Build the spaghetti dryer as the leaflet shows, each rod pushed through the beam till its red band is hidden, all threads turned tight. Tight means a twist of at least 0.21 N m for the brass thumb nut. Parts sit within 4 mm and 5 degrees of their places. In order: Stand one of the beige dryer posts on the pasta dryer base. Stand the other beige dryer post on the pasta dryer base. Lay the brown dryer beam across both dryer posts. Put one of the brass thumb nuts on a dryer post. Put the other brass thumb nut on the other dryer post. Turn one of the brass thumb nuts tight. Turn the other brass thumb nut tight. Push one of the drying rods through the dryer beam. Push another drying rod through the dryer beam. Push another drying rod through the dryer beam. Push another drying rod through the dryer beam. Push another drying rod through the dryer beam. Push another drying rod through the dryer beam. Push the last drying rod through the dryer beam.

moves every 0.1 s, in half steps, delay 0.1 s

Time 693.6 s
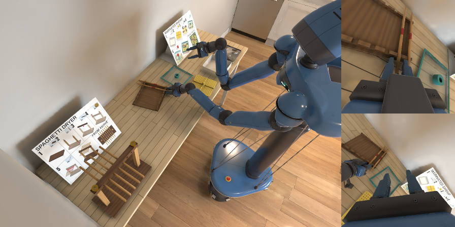C554 R535731542423557529477434571044e608771515 L502804524435563544527465590025e593767438

hold
hold
hold
hold
L500486500
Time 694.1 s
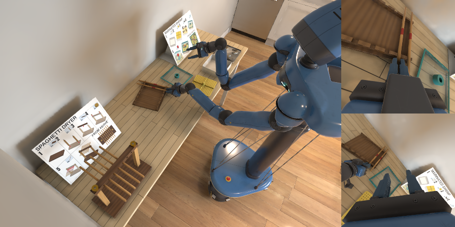C554 R535731542423557529477434571044e607771515 L502803524435563544527465590008e593767438

L498470496
L488462481502498498500
L478458460503496494500
L470448443505496493500
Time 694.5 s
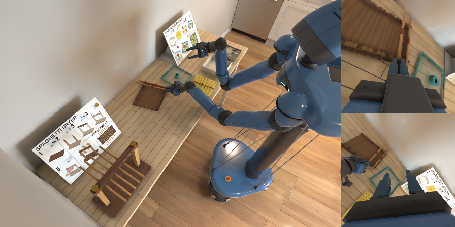C554 R535731542423557529477434571044e607771515 L499794518436564544524463590008e591767436

L469438431505496493500
L473432424505498493500
L476430422505500493500
L482432421506502495500
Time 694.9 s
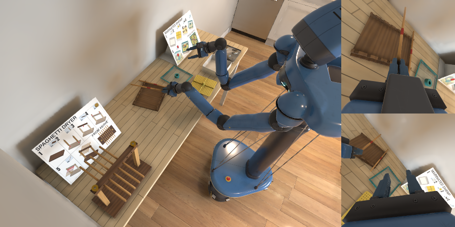C554 R535731542423557529477434571044e607771515 L493779501439565546522458588008e588770429

L488432421506504497500
L494432418506504499500
L500432418504506502500
L506434417502508504500
